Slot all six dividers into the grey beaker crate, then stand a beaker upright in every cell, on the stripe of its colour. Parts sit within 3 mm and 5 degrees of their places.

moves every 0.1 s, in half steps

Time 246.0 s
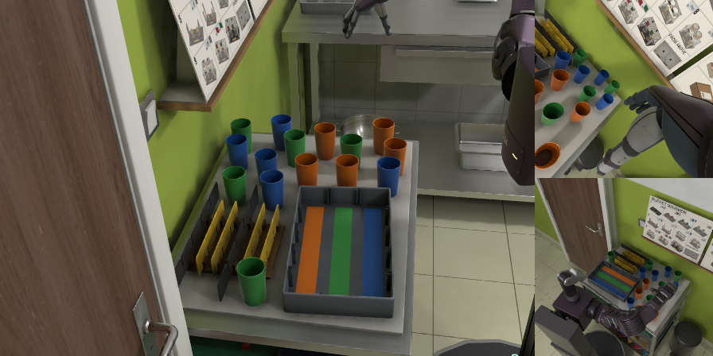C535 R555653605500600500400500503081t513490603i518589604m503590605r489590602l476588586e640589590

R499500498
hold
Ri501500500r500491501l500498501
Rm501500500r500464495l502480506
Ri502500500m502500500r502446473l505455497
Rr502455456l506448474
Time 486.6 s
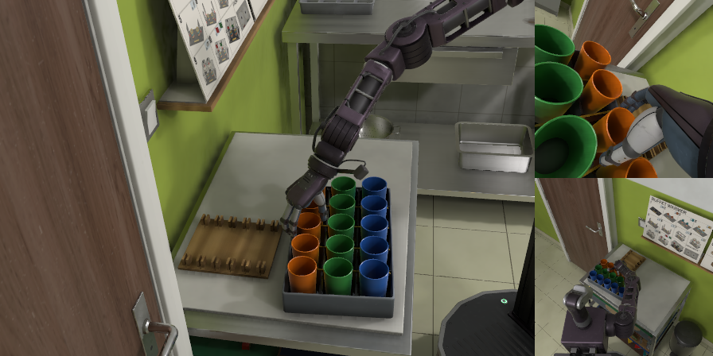C535 R511712498500600500415500447073t513495605i520581606m506580606r491535549l482534544e571640557

R504496498t500501500
R504482498r500500503l501500501
R509464500r500500502l501500501e482470524
R522440505
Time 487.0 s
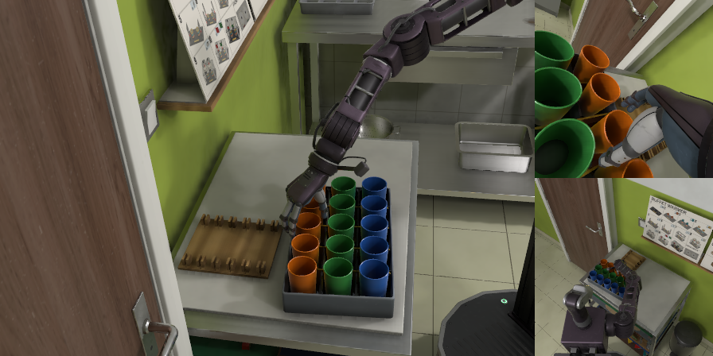C535 R511709498500600500415500447074t513496605i520582605m506582605r491534554l482533547e569637559

R540422510r500500502l500500501
R560414516l500500501
R572416517l500500501
R576422515l500500501
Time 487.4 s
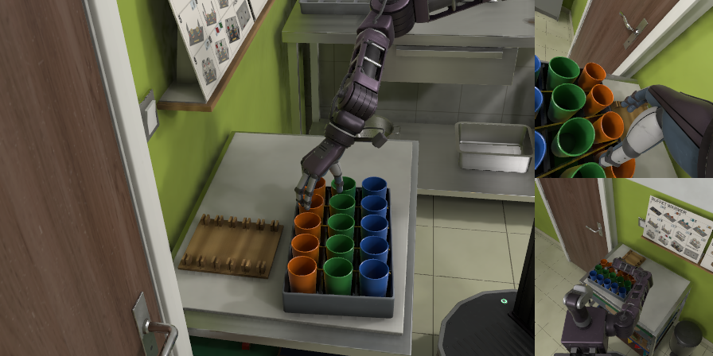C535 R521693501499600500415499447074t513496605i520583605m506582605r491534555l482533549e564627574

R570428513e491456546
R553446510l501500501
R535464508
R519482502
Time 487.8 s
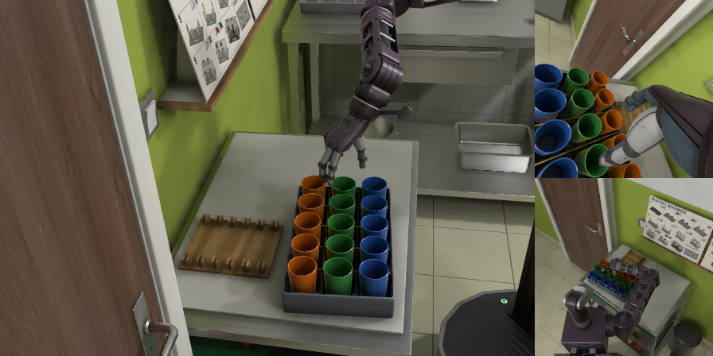C535 R532682503499600500415499447074t513496605i520583605m506582605r491534556l482533550e563620581

hold
R504500498
hold
hold
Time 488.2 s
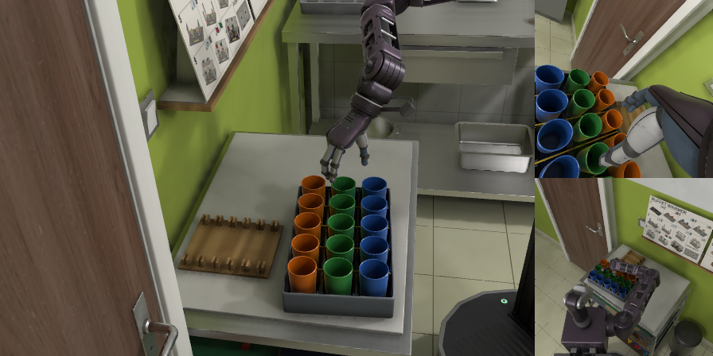C535 R533681503500600500415500447074t513496605i520583605m506582605r491534556l482533550e563620581

hold
hold
hold
hold
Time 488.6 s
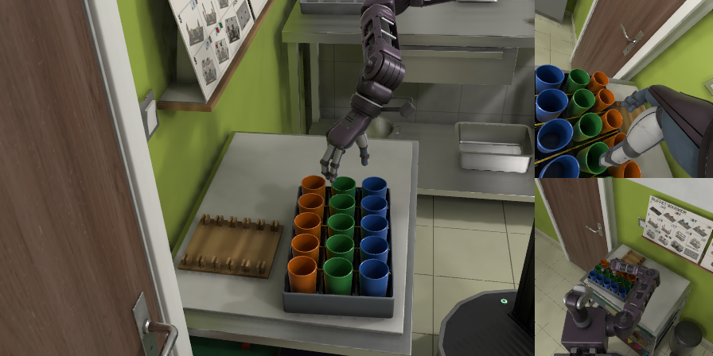C535 R533681504500600500415500447074t513496605i520583605m506582605r491534556l482533550e563620581

done
